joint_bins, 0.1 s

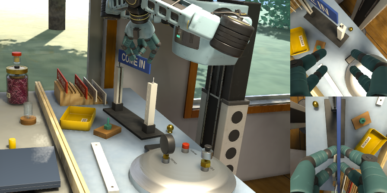R joints 87 35 -74 133 96 -100 89, 307 -65 285, 3 4 -100, 99 15 3, 0, tips 19 -7 130, 19 8 131, -19 7 130, -19 -8 130. L joints 88 57 -72 114 -60 97 -158, 363 151 331, -27 -32 -91, -76 66 0, 43, tips 18 30 131, 19 -30 131, -19 -30 131, -19 30 131. Torso joints 734. Base. Camera 825 1220 556, -39 -87 -30, -92 39 8

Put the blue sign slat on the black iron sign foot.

127 128 127 128 126 129 128 0 128 128 128 128 128 128 128 128 128 128 128 128 128 128 128 128 128 128 128 99 128 128 128 128 128 128 128 128 128 128 128 128 128 128 128 128
